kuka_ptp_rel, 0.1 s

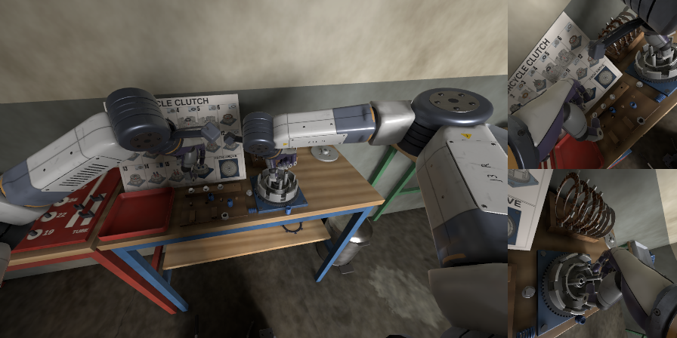R joints 105 31 -104 108 -110 104 -74, 533 -169 920, -13 -17 -98, 80 -61 0, 15, tips 17 26 106, 18 68 108, 6 43 74, -9 40 66, -21 39 59. L joints 81 33 -60 119 60 -98 59, 505 68 993, 0 -1 -100, -97 26 0, 24, tips 16 -19 107, 16 -74 108, 6 -43 74, -10 -41 66, -22 -39 60. Torso joints 587. Base. Camera 133 -15 1307, 74 -13 -65, -18 -98 0

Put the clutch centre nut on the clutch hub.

R: PTP_REL {A1 1.91, A2 -0.26, A3 -1.07, A4 -0.22, A5 1.51, A6 -0.69, A7 -0.23}
R: GRIP(15.1)
L: PTP_REL {A1 0.02, A2 -0.02, A3 -0.01, A4 -0.05, A5 0.01, A6 0.01, A7 -0.02}
L: GRIP(24.4)
